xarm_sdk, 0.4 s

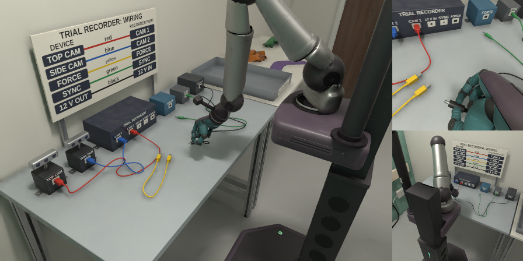R 415 139 870, 12 45 -88, 74 -64 -23, 1, tips 18 35 106, 18 56 108, 7 45 63, -10 43 56, -22 42 51. Base. Camera -41 916 1502, 42 -73 -54, -85 -52 3
arm.set_servo_cartesian([415.0, 138.9, 870.3, -165.6, -24.0, 43.1])
arm.set_gripper_position(6)
arm.move_thumb(18.1, 34.6, 106.3)
arm.move_index(18.5, 56.0, 108.4)
arm.move_middle(6.6, 44.7, 63.2)
arm.move_ring(-9.8, 42.7, 56.4)
arm.move_little(-22.0, 42.1, 51.3)
base.move(0.0, 0.0, 0.0)

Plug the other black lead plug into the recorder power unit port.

arm.set_servo_cartesian([470.4, 110.8, 871.7, -161.3, -22.6, 21.1])
arm.set_gripper_position(0)
arm.move_thumb(18.9, 43.5, 101.9)
arm.move_index(20.9, 47.4, 103.4)
arm.move_ring(-9.9, 42.2, 56.1)
arm.move_little(-21.7, 42.1, 51.4)
base.move(0.0, 0.1, 0.0)
